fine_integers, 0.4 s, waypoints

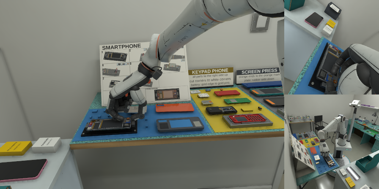R 553 -268 23, -1 0 -100, 91 41 -1, 9, tips 24 44 155, 25 89 157, 9 62 104, -14 58 89, -31 58 81. Camera 199 216 378, 47 -79 -39, -87 -48 -6
55301,-26799,2262,-17033,-26286,48,941,2408,4445,15475,2493,8881,15686,896,6152,10372,-1437,5816,8873,-3141,5753,8110

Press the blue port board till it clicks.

55475,-26749,2712,-17025,-26270,112,896,2419,4456,15477,2490,8843,15669,871,6161,10490,-1435,5808,9270,-3031,5613,8334
